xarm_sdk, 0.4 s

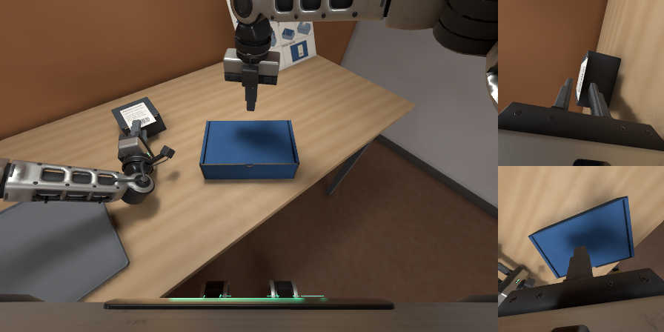R 515 -5 172, 1 1 -100, -12 -99 -2, 0. L 528 325 76, 96 29 0, 0 0 -100, 30. Base. Head 0 55. Camera 112 0 477, 57 0 -82, 0 -100 0
right.set_servo_cartesian([514.7, -4.7, 171.7, -179.1, -0.6, -6.9])
right.set_gripper_position(0)
left.set_servo_cartesian([528.4, 324.6, 75.6, -90.0, 0.1, -73.4])
left.set_gripper_position(232)
base.move(0.0, 0.0, 0.0)
head.move(0.0, 54.9)

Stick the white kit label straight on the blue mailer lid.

right.set_servo_cartesian([528.4, 1.7, 172.0, -180.0, 0.2, 1.0])
left.set_servo_cartesian([534.4, 326.6, 75.6, -90.1, 0.2, -73.4])
left.set_gripper_position(0)
head.move(0.1, 54.9)
